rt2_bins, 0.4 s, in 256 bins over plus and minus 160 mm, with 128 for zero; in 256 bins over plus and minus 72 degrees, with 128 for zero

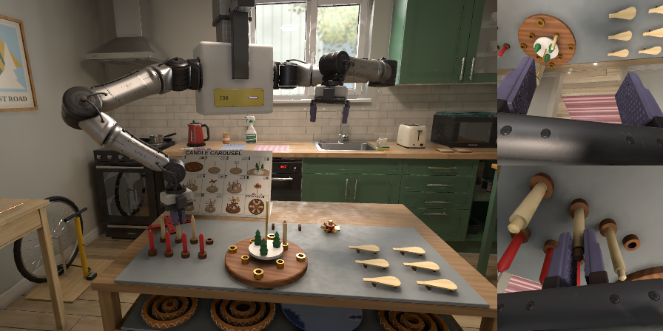R 271 -286 955, 0 0 -100, -33 94 0, 12. L 406 204 1287, 5 -10 -99, 70 71 -3, 90. Base. Camera 1216 -350 1360, -92 31 -23, 33 95 -1

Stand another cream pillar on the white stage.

0 130 129 154 128 128 128 236 128 128 128 128 128 128 11 128 128 128
